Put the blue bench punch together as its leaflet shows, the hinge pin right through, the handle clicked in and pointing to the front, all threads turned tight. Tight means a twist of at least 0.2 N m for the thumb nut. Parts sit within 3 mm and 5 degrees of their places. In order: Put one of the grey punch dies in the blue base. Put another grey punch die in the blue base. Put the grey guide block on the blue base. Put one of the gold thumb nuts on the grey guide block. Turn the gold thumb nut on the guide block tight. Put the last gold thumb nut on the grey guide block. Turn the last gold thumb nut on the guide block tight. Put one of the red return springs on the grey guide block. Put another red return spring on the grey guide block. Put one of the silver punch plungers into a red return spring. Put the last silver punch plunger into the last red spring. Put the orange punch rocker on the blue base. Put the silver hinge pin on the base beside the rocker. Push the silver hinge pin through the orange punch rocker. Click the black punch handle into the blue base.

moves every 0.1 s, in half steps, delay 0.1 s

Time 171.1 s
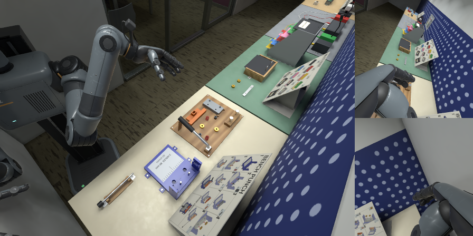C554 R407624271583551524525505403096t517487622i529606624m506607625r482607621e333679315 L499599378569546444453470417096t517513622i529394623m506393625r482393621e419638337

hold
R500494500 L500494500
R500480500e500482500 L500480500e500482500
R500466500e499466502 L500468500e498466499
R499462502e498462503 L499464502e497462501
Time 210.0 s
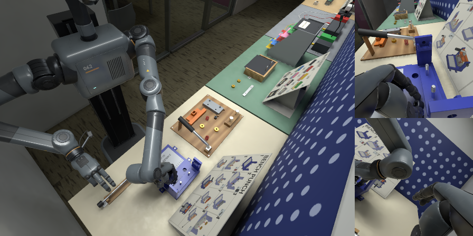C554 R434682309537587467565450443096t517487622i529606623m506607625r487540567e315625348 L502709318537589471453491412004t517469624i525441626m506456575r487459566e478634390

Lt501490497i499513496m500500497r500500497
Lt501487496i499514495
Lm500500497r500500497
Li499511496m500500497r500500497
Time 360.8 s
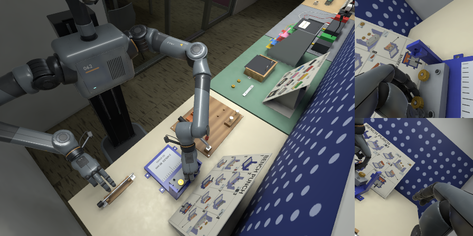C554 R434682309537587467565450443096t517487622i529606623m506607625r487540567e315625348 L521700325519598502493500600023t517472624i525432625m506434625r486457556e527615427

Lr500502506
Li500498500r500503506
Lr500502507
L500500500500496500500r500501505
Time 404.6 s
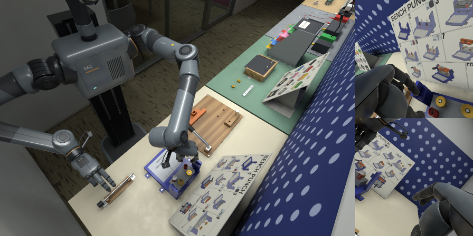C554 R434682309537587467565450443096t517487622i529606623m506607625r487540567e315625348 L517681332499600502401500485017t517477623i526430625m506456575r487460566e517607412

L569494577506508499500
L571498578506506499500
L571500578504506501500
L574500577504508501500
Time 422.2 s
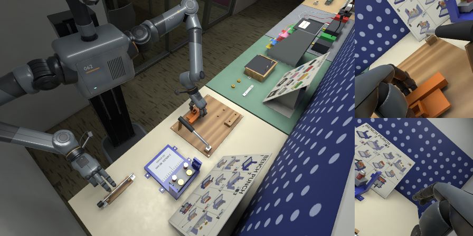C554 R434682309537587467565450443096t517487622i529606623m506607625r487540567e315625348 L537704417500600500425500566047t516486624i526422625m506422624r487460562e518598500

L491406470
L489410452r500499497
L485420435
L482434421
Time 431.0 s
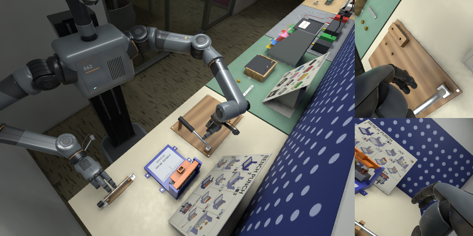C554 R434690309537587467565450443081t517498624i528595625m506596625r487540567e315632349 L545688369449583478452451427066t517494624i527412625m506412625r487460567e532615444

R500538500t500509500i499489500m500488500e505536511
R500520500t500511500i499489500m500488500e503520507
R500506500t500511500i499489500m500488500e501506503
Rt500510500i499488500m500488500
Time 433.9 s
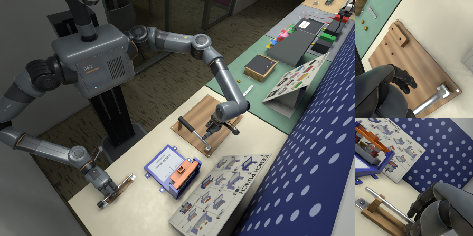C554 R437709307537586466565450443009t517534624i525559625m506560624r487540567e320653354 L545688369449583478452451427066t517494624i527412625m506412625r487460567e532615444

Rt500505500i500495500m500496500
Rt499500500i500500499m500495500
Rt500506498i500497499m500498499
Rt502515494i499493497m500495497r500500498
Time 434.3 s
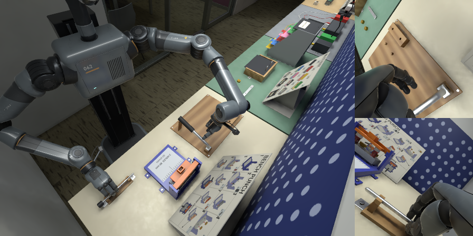C554 R437709307537586466565450443006t517535624i524557625m506557625r487540567e320652354 L545688369449583478452451427066t517494624i527412625m506412625r487460567e532615444

Rt503524491i499489496m500492495r500500497
Rt503523490i499488495m500490494
R500498500i499487495m500490495r500500497
R500482500t503522491r500500497
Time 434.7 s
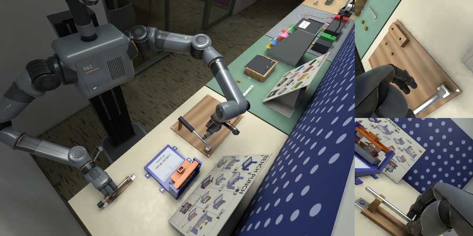C554 R437709307537586466565450443002t517538623i524556625m506557624r487540564e320653354 L545688369449583478452451427066t517494624i527412625m506412625r487460567e532615444

R503464499
R512452493r500500497
R528446487
R552452472e536486449
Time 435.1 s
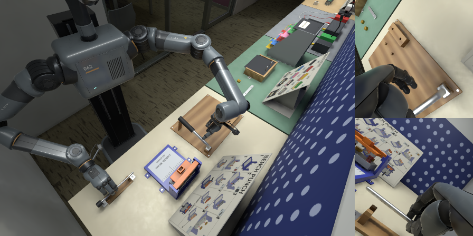C554 R439702306537586466565450443002t517538623i524556625m506556624r487540560e320649351 L545688369449583478452451427066t517494624i527412625m506412625r487460567e532615444

R573462457r500501498
R585468451
R585474451
R585478451r500501499
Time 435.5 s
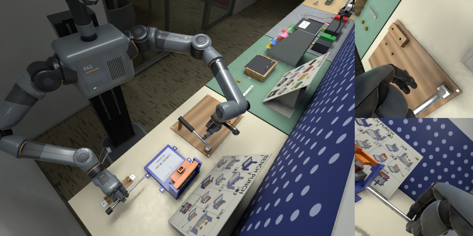C554 R453694298537586466565450443002t517538623i524556625m506556624r487541558e331649340 L546688369449583478452451427066t517494624i527412625m506412625r487460567e532615444

R588482450e583514457
R588486450
R584490452
R567500463
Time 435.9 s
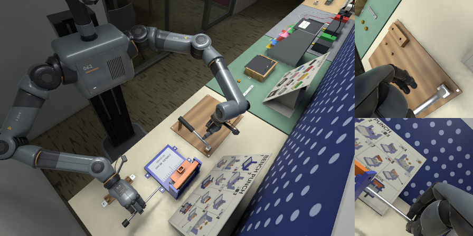C554 R474690286537586466566450444002t517538623i524556625m506556624r487542557e349653331 L546688369449583478452451427066t517494624i527412625m506412625r487460567e532614444

R548508474
R523508487
R506502494
hold
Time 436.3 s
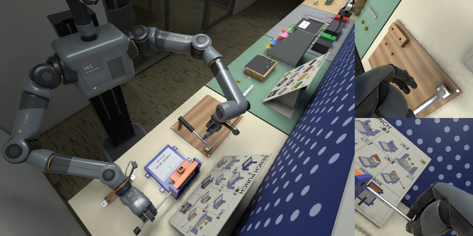C554 R483692281537586466566450444002t517538623i524556625m506556624r487542557e360656329 L546688369449583478452451427066t517494624i527412625m506412625r487460567e532615444

hold
R502500504500498500500
R507498507
R509498508500498500500
R506498509
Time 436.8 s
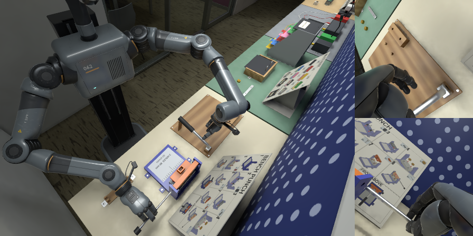C554 R483691282537586466566450444002t517538623i524556625m506556624r487542557e361656329 L546688369449583478452451427066t517494624i527412625m506412625r487460567e532615444

R506500509
R506500509
hold
hold
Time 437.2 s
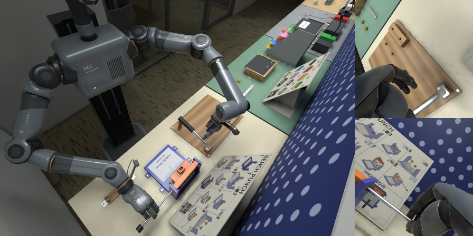C554 R485692283537586466566450445002t517538623i524556625m506556624r487542557e362656329 L545688369449583478452451427066t517494624i527412625m506412625r487460567e532615444

R500498500
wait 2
R504500505t504522491m500490495r500501499
R511500512
R517500518e514500497
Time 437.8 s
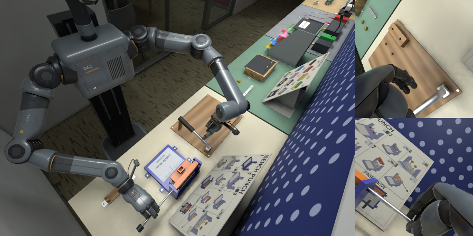C554 R485691284537586466566450445002t517538623i524556625m506556624r487542557e362657329 L545688369449583478452451427066t517494624i527412625m506412625r487460567e532615444

R519500522
R521498523
R523500527
R523498527
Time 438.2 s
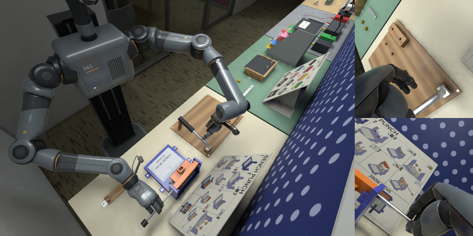C554 R489692288537586466566450445002t517538623i524556625m506556624r486543556e365658329 L546688369449583478452451427066t517494624i527412625m506412625r487460567e532615444

R522498524
R522498524
R521500526
R521500526
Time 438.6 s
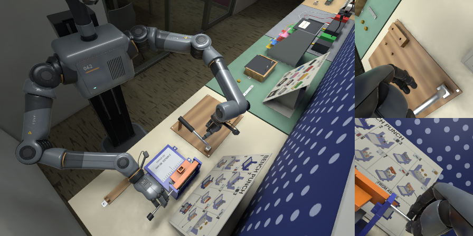C554 R494691293538586466566449445002t517538623i524556625m506556624r486543556e370660330 L546688369449583478452451427066t517494624i527412625m506412625r487460567e532615444

R521500523
R513500513
R504500505
hold
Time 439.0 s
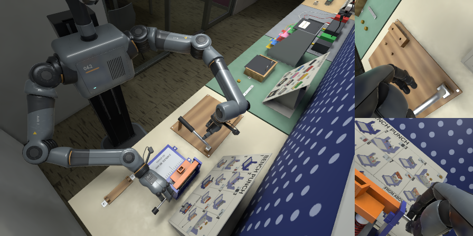C554 R498691298538586466566449445002t517538623i524556625m506556624r486543556e373662331 L546688369449583478452451427066t517494624i527412625m506412625r487460567e532615444

hold
Rt503517494i499490496m500493496
Rt501506498i500497499m500497499
Rt500499500i500501500m500501500
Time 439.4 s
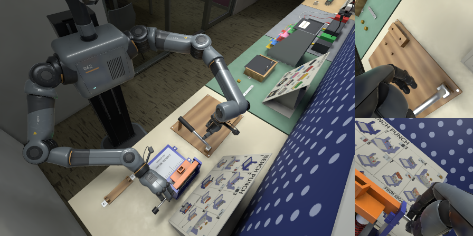C554 R498691298538586466566449445003t517537623i524556625m506556624r486543556e373662331 L546688369449583478452451427066t517494624i527412625m506412625r487460567e532615444

Rt500499500i500501500m500501500
Rt500499500i500502500m500502500
Rt500498500i500502500m500502500
Rt500494500i501506500m500506500r500499502
Rt500488500i501511500m500511500r500499505
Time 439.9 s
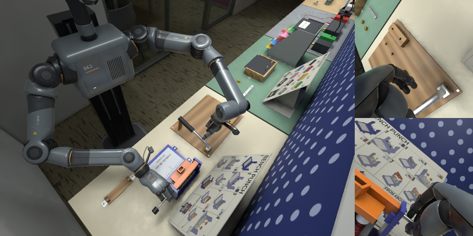C554 R498691298538586466566449445007t517535624i525559625m506558624r486543556e373662331 L545688369449583478452451427066t517494624i527412625m506412625r487460567e532615444

Rt500488500i501512500m500512500r500499505
Rr500499505
Rr500499505
Ri500501500r500499504
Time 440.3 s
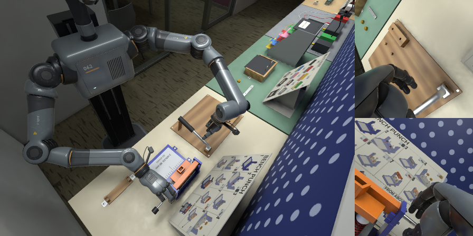C554 R498691298538586466566449445032t517523624i526571625m506571624r487542562e373662331 L546688369449583478452451427066t517494624i527412625m506412625r487460567e532615444

Rr500499503
hold
R497500498r500500501
R482500481e484488492
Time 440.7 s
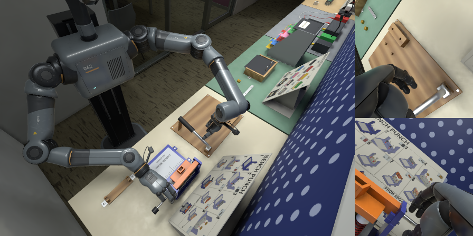C554 R498691298538586466566449445034t517522624i526572625m506572624r487540566e373662331 L546688369449583478452451427066t517494624i527412625m506412625r487460567e532615444

R465498463
R451498447
R446498440
R442498438501502498500
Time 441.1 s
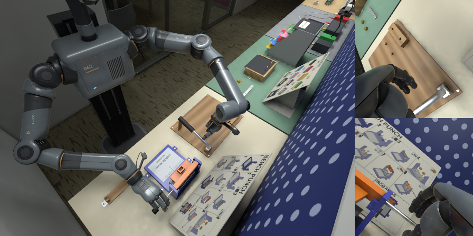C554 R492691291537586466566449445034t517522624i526572625m506572624r487540567e367659329 L546688369449583478452451427066t517494624i527412625m506412625r487460567e532615444

R444500444e458478494
R451506465
R460512488
R476514511
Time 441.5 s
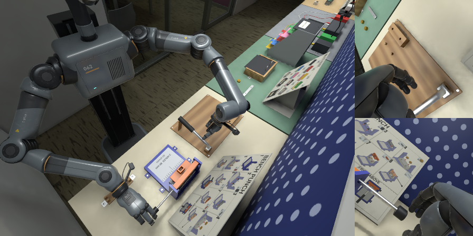C554 R479692280538586466566450444034t517521624i526572625m506572624r487540567e358655329 L545688369449583478452451427066t517494624i527412625m506412625r487460567e532615444

R492510523
R512508532
R526504534
R534502536
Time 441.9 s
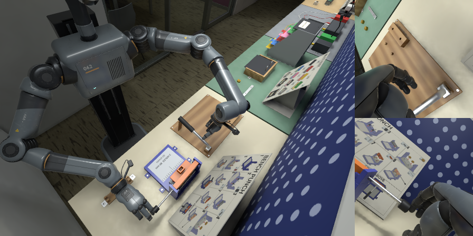C554 R479694285538586466565449444034t517521624i526572625m506572624r487540567e356657331 L545688369449583478452451427066t517494624i527412625m506412625r487460567e532615444

R532500535
R531500537e526508500
R530500534
R526500529 L500500500
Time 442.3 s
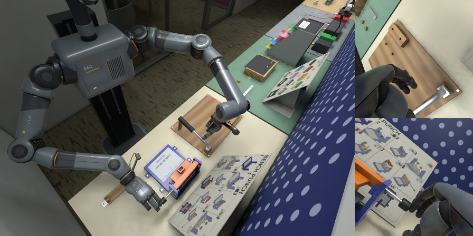C554 R486694293538586466565449444034t517521624i526572625m506572624r487540567e361660331 L546688369449583478452451427066t517494624i527412625m506412625r487460567e532615444

R521500523
R517500521
R517500521
R516500520
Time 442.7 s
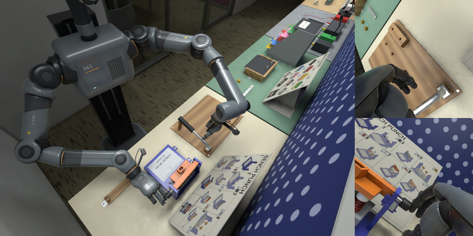C554 R490694297538586466565449444034t517521624i526572625m506572624r487540567e365662332 L546688369449583478452451427066t517494624i527412625m506412625r487460567e532615444

R515500517
R510500511
R502500501
R487498487
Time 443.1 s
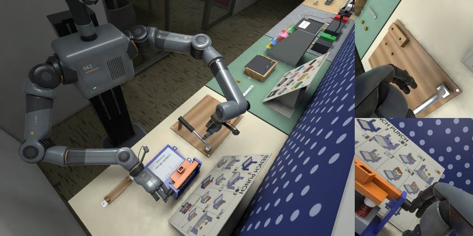C554 R492694300538586466565449443034t517521624i526572625m506572624r487540567e368663333 L545688369449583478452451427066t517494624i527412625m506412625r487460567e532615444

R469492470e470480487
R451472465
R445452471
R451448480
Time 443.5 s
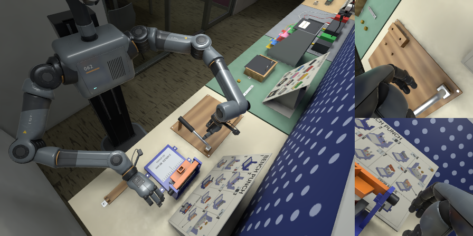C554 R485691295538586466565449444034t517521624i526572625m506572624r487540567e362660331 L546688369449583478452451427066t517494624i527412625m506412625r487460567e532615444

R463458488
R480476494
hold
hold
